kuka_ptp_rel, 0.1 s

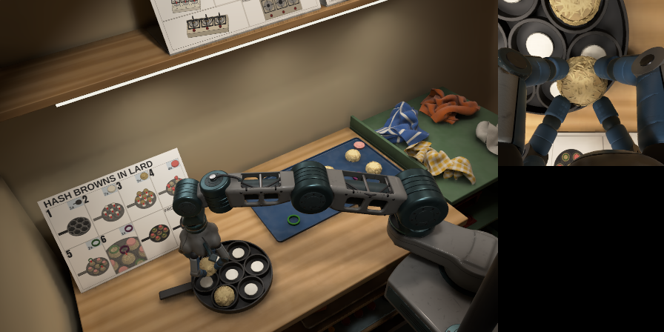R joints -26 -37 68 30 -1 83 19, 456 557 92, -1 -1 -100, 71 71 -1, 43, tips 0 -30 157, 31 0 157, 0 32 158, -30 0 157. Torso joints 579. Base. Camera -227 685 1024, 69 -30 -66, -47 -88 -9

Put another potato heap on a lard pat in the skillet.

PTP_REL {A1 -1.30, A2 1.24, A3 0.74, A4 -0.54, A5 0.12, A6 -0.18, A7 -0.06}
GRIP(28.4)
